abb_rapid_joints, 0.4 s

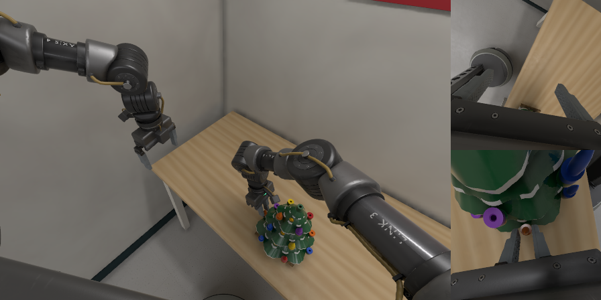R joints 74 -17 -134 44 -71 19 -81, 495 -66 86, -18 -29 -94, -84 54 0, 22. L joints 114 38 -126 110 -64 11 49, 501 300 338, 0 0 -100, 94 -34 0, 110. Torso joints 939. Base. Camera 128 16 814, 66 13 -74, 19 -98 0
T_ROB_R: MoveAbsJ [74.0,-17.4,-134.1,43.9,-71.1,19.2,-80.8], vmax, fine, tool0;
T_ROB_R: g_MoveTo 22.0;
T_ROB_L: MoveAbsJ [114.0,37.7,-126.3,109.8,-64.0,10.8,48.6], vmax, fine, tool0;
T_ROB_L: g_MoveTo 110.0;
Set_torso [939.4];
Set_base [0.0,0.0,0.0];

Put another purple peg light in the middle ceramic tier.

T_ROB_R: MoveAbsJ [75.8,-19.3,-134.5,41.7,-72.8,22.2,-82.0], vmax, fine, tool0;
T_ROB_L: MoveAbsJ [114.0,37.8,-126.3,109.9,-64.0,10.8,48.5], vmax, fine, tool0;
Set_base [0.1,0.0,0.0];
